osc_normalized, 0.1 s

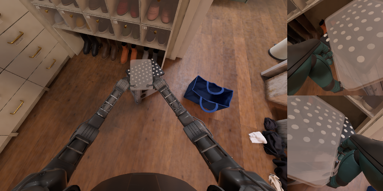R 633 -94 366, 1 5 -100, 100 -6 0, 56, tips 14 11 125, 21 83 125, 4 83 125, -13 83 122. L 624 131 366, 0 -6 -100, -99 -13 1, 56, tips 14 -11 125, 20 -83 125, 4 -82 125, -12 -83 122. Base. Head 0 69. Camera 216 0 1150, 36 0 -93, 0 -100 0

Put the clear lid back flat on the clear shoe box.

[-0.008, -0.001, 0.023, 0.000, 0.000, 0.000, -0.18, 0.000, 0.000, 0.000, 0.000, 0.000, 0.000, 0.000, 0.000, 0.000, 0.000, 0.000, 0.000, -0.002, -0.001, 0.029, 0.000, 0.000, 0.000, -0.17, 0.000, 0.000, 0.000, 0.008, 0.002, -0.001, 0.000, 0.000, 0.000, 0.000, 0.000, 0.000, 0.000, 0.000, 0.000, 0.000, 0.000]
